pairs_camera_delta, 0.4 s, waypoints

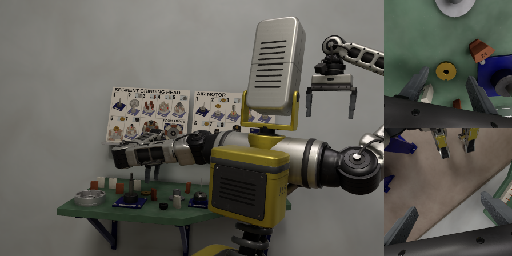R 431 -43 882, -5 100 7, -81 -8 58, 110. L -190 239 1319, -13 99 11, -41 5 -91, 66. Base. Camera 418, 5 -100 -7

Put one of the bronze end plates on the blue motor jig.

R: position x=+0 y=+0 z=+0 | L: position x=-27 y=+27 z=+7 rotation rx=-0.1 ry=-22.0 rz=-5.8 | base forward=+0 left=+0 turn_left=+0.0
